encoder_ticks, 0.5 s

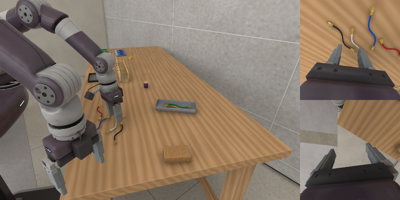R joints 18 13 34 86 0 48 28, 441 -311 128, 0 0 -100, 71 70 0, 94. L joints -22 35 27 71 -1 43 51, 514 8 66, 8 -2 -100, -47 88 -5, 50. Torso joints 628. Camera 555 -620 480, 14 86 -49, 99 -17 -1
2250,2197,2430,3024,2048,2589,2364,94,1796,2443,2353,2857,2034,2534,2633,50,628

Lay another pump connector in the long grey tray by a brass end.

2250,2197,2430,3024,2048,2588,2364,94,1739,2426,2373,2898,2044,2544,2734,50,628
